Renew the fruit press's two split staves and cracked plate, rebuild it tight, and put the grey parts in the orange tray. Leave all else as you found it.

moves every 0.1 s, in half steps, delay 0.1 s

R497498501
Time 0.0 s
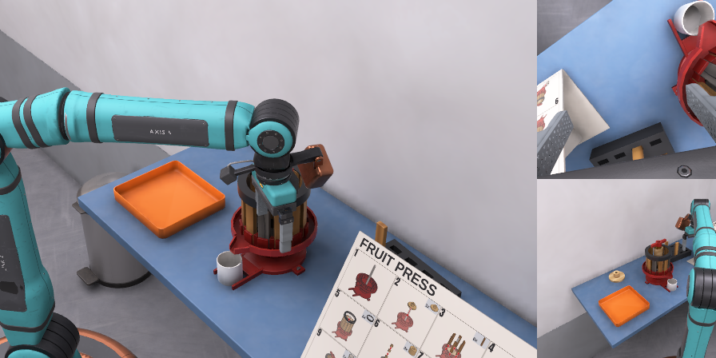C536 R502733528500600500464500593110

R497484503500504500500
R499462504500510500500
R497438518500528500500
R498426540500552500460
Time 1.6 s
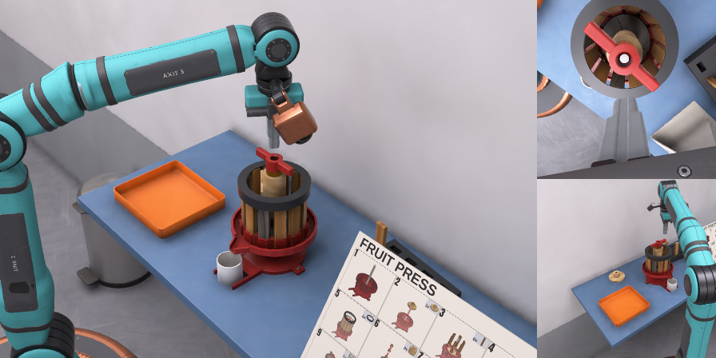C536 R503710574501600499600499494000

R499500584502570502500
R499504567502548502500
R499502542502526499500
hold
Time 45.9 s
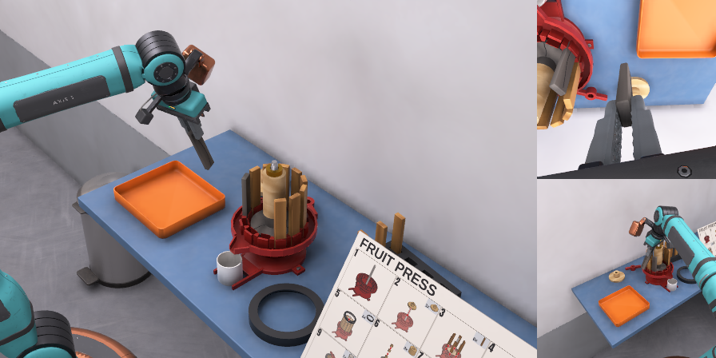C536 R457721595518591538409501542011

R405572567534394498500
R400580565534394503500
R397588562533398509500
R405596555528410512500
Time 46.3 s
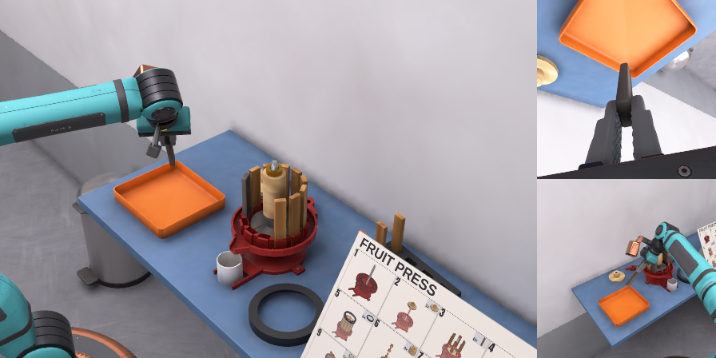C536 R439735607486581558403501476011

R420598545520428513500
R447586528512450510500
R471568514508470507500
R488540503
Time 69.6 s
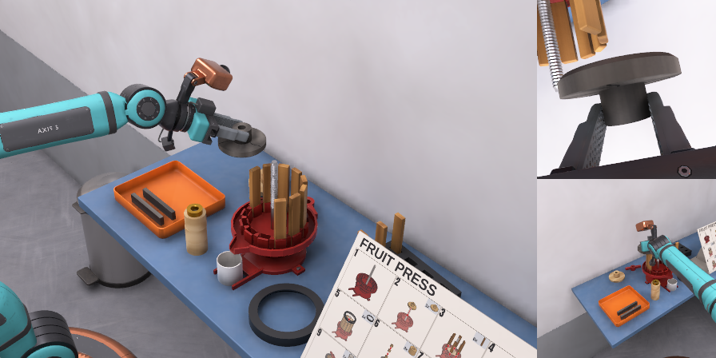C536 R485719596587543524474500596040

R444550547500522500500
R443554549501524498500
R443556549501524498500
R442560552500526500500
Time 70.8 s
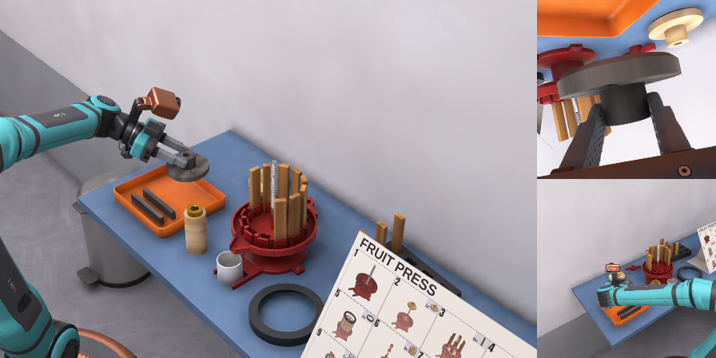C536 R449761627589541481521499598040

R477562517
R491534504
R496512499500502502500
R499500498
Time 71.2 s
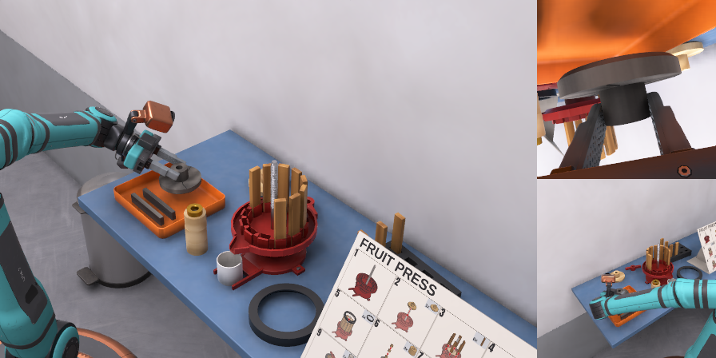C536 R446769630588542478525500597040

hold
hold
R500516498
R500534498
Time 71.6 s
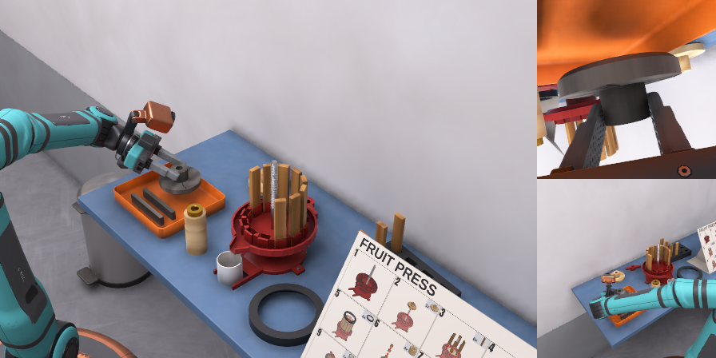C536 R446770630588542478525500597040

R500546498
R498544498
R498534498
R498526498
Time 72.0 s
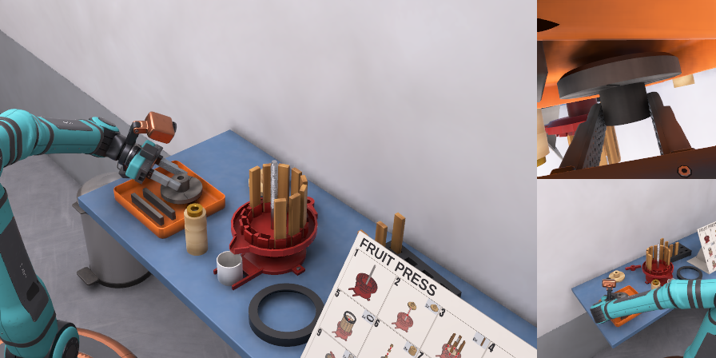C536 R446778630588542477525500597040

R498514498
hold
R498500500
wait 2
R498500500500500500517
hold
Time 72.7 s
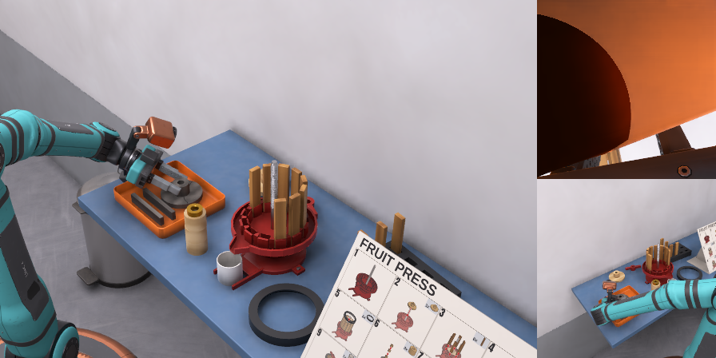C536 R446780630588542477525500597040

hold
hold
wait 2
R479488503
R457476509
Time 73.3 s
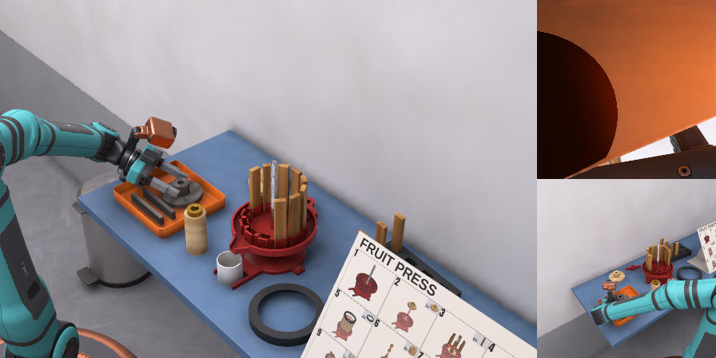C536 R445780630588542477525500597057

R441468516
R443466516
R471464520502500502500
R509464525
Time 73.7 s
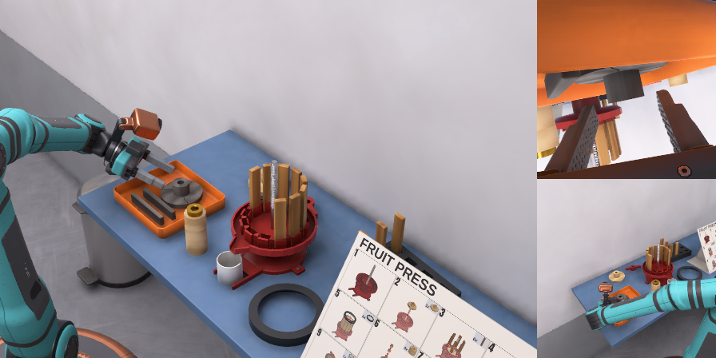C536 R436774633588542478525500597057

R559466530503498507500
R595470534502496509500
R622476533503494513500
R634482532503492513500
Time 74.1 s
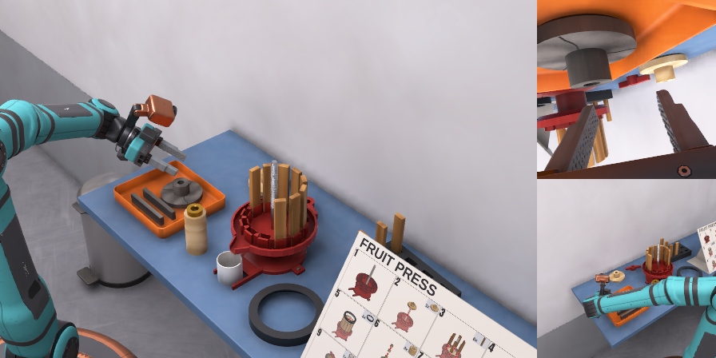C536 R451769640585548480523500597057

R639492528503492513500
R641502523503492513500
R638514515503492511500
R630522509503494511500
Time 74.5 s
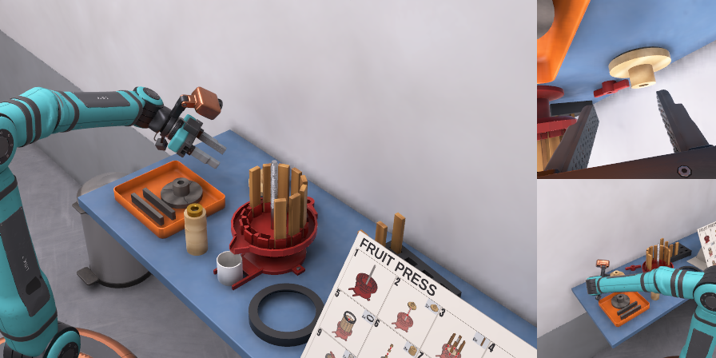C536 R477770645581556484519500598057

R601528501502494507500
R571526496
R536516495502498501500
hold
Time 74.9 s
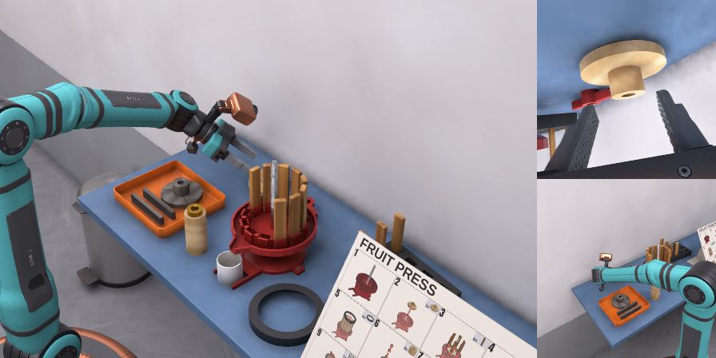C536 R492775645580559487516500599057

hold
hold
R514508495
R527518493
R538528491
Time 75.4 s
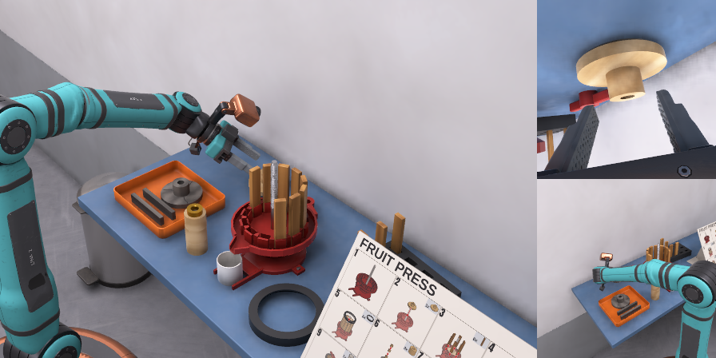C536 R494776644580559487516500599057

R537526491
R531522492
R524516494
hold
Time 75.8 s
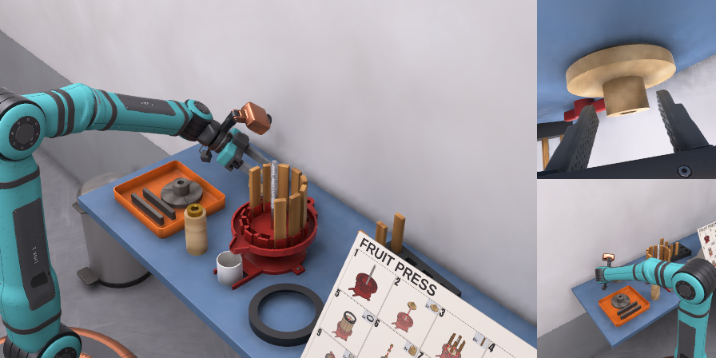C536 R500781643580559487516500599057

hold
hold
R499498498500500500460
R501498498500500500460
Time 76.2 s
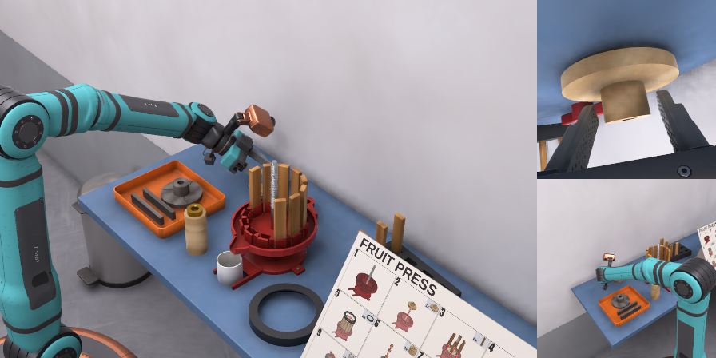C536 R501782643580559487516500599049

R501498498500500500460
R499498498500500500490
R499498498500500500490
R499498498500500500490
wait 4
R499474498
R499446496501498498500
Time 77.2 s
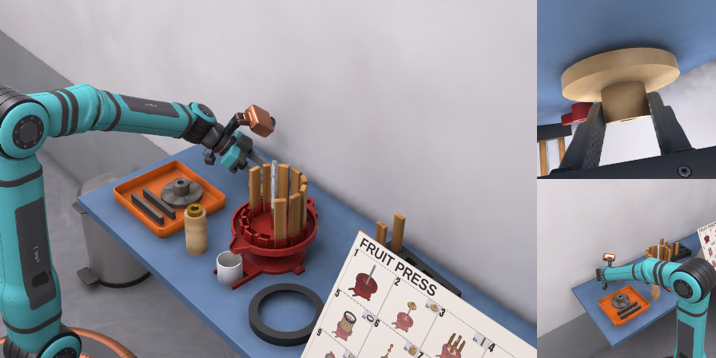C536 R502782643580559487516500599041

R500406492501494498500
R500380484501490498500
R501366469500484500500
R501364454500480500500
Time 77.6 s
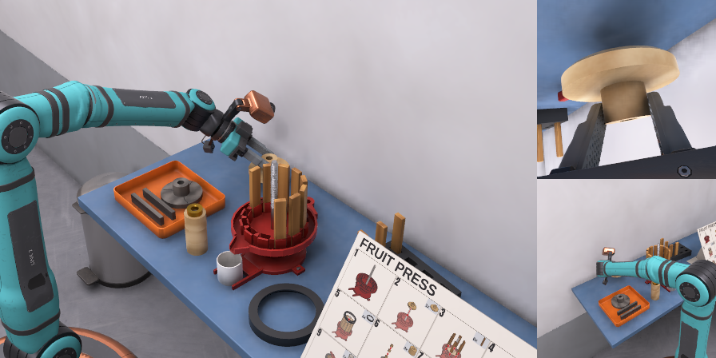C536 R502765642580559490512500599041

R501368439501476498500
R503374429501472498500
R502382416501470498500
R502390406500470500500
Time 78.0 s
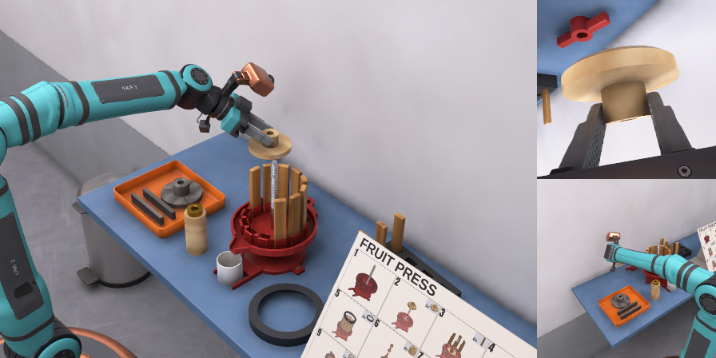C536 R502741630581559503496500600041

R502398399500470500500
R504404393501470498500
R503414387501470498500
R503422382500472497500
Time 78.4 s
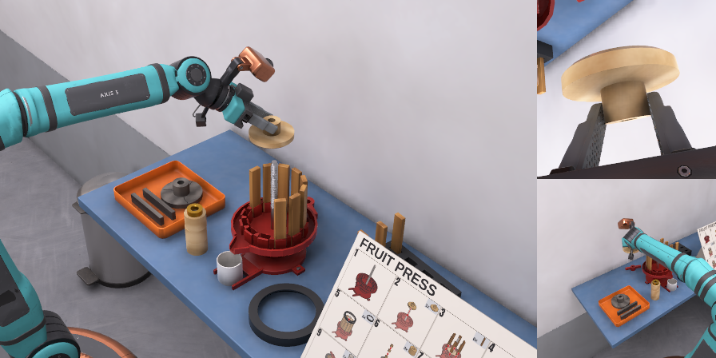C536 R503723612578559519477499597041

R501434382498476499500
R503444384499478499500
R503464391499482499500
R502480401499488499500
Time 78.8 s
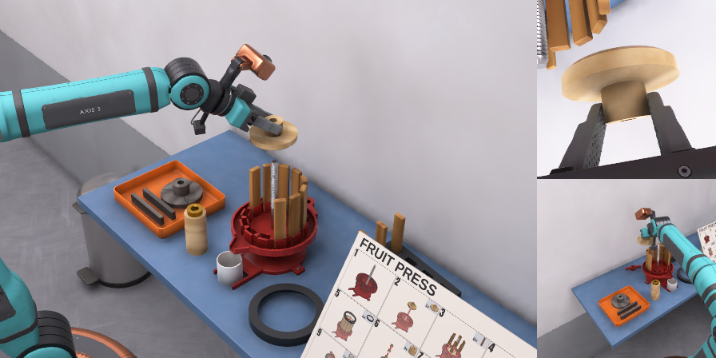C536 R504712590575559531461500592041

R501504429500492500500
R499520459
R499522483
R498512494
